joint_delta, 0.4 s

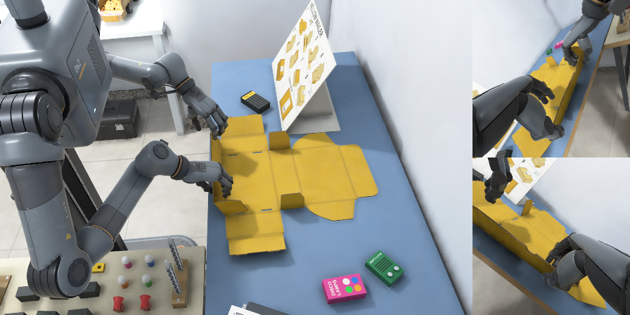R joints 1 44 -69 124 -32 -69 82, 370 -67 54, 19 2 -98, 98 7 19, 20, tips 17 29 123, 25 66 125, 6 67 125, -14 68 121. L joints -29 37 -29 141 17 -53 -2, 350 131 95, 8 -8 -99, -77 62 -11, 58, tips 16 -9 123, 27 -84 125, 6 -84 125, -16 -84 121. Torso joints 760. Base. Camera 456 -792 932, -2 69 -72, 100 -5 -8

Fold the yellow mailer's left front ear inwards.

R500501501501502500499492t500500501i500494500m500493500r500491500 L500500500500501500500499t500500500i500501500m500500500r500500500 B500500500
